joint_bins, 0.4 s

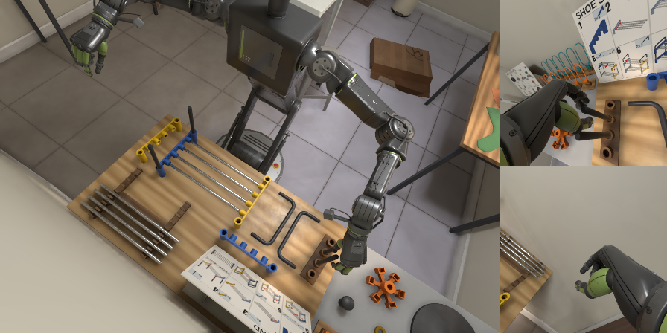R joints 41 81 -19 119 66 -58 26, 498 -359 404, 42 0 -91, 89 18 42, 7, tips 15 31 125, 16 63 125, 6 43 74, -10 40 66, -22 39 59. L joints 31 78 -32 83 60 -57 36, 486 588 190, 0 -1 -100, -87 -50 0, 28, tips 15 -25 125, 24 -68 126, 6 -68 126, -10 -40 66, -22 -39 59. Torso joints 454. Base. Camera 793 339 1037, -43 -17 -89, -55 83 11

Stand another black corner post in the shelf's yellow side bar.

128 128 128 128 128 128 128 18 128 128 128 128 128 128 128 128 128 128 128 128 128 128 128 128 128 128 129 127 127 129 76 128 128 128 128 128 128 128 128 128 128 128 128 128 128 128 128 128 128 128
